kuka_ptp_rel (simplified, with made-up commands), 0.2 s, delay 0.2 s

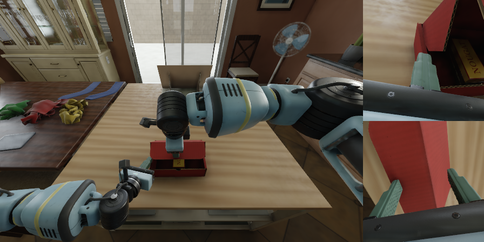R joints 125 11 -95 103 78 -86 1, 481 21 195, 31 0 -95, 95 3 31, 75. L joints 82 48 -98 132 -21 -74 93, 477 139 85, 90 -20 -38, -21 -98 0, 0. Torso joints 389. Base. Head 0 42. Camera 203 0 559, 74 0 -67, 0 -100 0

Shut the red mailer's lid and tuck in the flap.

R: PTP_REL {A1 -0.31, A2 -0.21, A3 -0.14, A4 -0.42, A5 -0.09, A6 0.03, A7 0.31}
R: GRIP(75.3)
